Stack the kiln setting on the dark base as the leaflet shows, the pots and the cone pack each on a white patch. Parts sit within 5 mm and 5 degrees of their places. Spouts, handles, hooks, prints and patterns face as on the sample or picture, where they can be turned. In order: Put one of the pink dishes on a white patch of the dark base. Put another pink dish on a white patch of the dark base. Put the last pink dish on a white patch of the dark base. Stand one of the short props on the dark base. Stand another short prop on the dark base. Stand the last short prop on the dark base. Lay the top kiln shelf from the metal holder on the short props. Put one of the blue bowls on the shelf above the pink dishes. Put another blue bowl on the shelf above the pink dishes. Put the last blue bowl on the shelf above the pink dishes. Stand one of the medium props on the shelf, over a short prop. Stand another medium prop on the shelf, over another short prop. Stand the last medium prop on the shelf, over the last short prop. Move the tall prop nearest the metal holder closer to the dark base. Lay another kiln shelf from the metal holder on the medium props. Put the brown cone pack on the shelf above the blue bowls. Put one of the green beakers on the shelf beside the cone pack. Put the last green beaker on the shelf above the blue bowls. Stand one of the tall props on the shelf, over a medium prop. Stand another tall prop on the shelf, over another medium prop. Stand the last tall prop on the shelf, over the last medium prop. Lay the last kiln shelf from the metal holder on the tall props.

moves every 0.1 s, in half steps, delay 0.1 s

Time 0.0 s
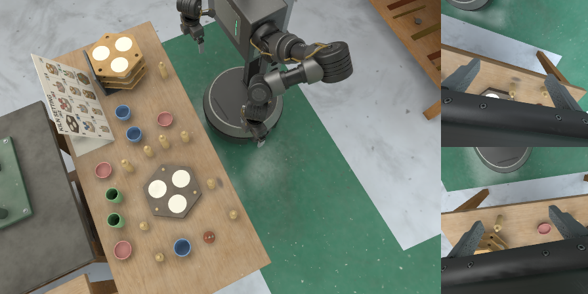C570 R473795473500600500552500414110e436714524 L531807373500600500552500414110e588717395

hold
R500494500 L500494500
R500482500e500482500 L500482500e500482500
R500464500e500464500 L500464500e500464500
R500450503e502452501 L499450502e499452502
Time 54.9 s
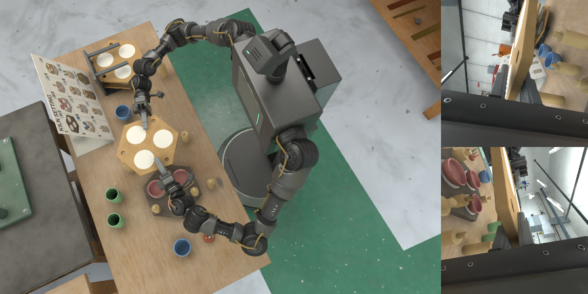C570 R423820382519500402500400500012e453815501 L435820351448500585500600500012e533825273

hold
L502498501
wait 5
R503498499502500501536
hold
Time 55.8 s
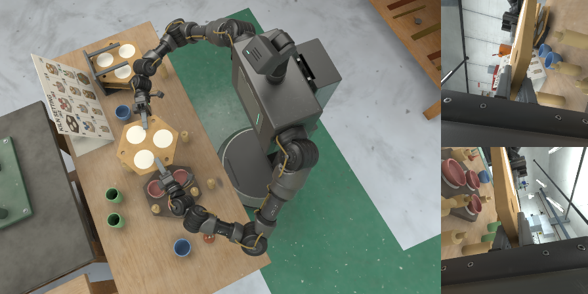C570 R423820382519501402500400499012e453815501 L435820351448499585500600501012e533826273

hold
hold
hold
hold
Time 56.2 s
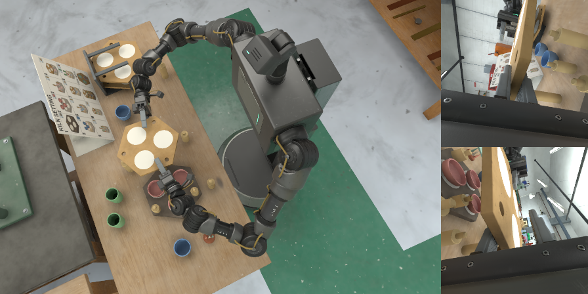C570 R423820382519501402500400499048e453815501 L435821351448504585502600497012e532824272

R502500504
R499498513
R497498528
R493500552
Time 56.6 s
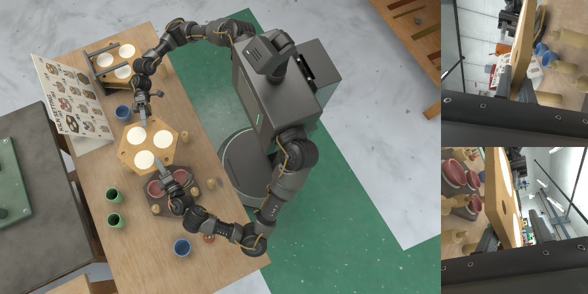C570 R422820385519501402500400499048e453814502 L435821351448503585502600497012e532824272

R489500575
R485498584
R486498582
R491498562
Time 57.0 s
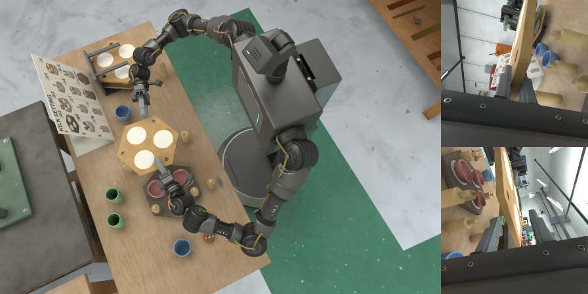C570 R419820400518501402500400499048e457809512 L435821351448503585502600497012e532825273

R495498541
R498498520
hold
hold
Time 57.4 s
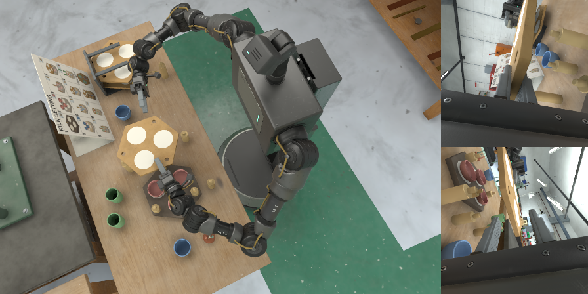C570 R418820406519501402500400499048e459807515 L435821351448503585502600497012e532825272

hold
hold
hold
R503500499
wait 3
R491508507503498506500 L508496495507498504500
R482518510510498515500 L517502487507494504500
R477524512516498524500 L527510474504486505500
